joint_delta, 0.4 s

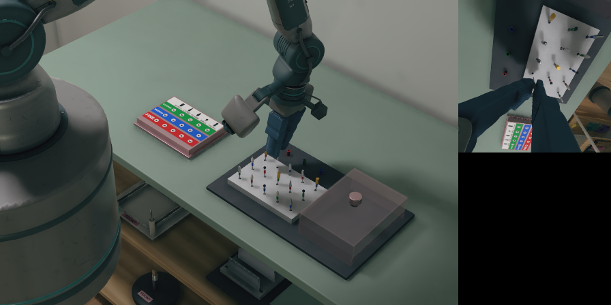R joints 20 65 95 8 27 -113, 527 -161 72, -9 10 -99, -99 7 10, 4. Torso joints 400. Camera -487 -834 1081, 60 47 -64, 62 -78 1

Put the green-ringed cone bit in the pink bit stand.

R463457541521501517496
